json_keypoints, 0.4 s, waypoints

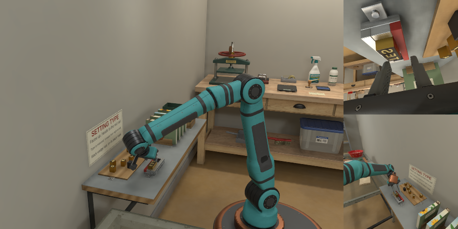R 568 267 59, 3 -73 -69, 100 4 -1, 37. Base. Camera 7 1465 738, 34 -88 -33, -93 -36 1
{"arm": {"points": [565.1, 354.7, 141.2, 539.9, 266.2, 59.2, 596.4, 268.5, 58.8]}, "base": [0.0, 0.0, 0.000]}

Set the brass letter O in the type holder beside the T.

{"arm": {"points": [704.7, 459.2, 149.3, 681.3, 370.4, 66.9, 737.7, 373.6, 66.8]}}
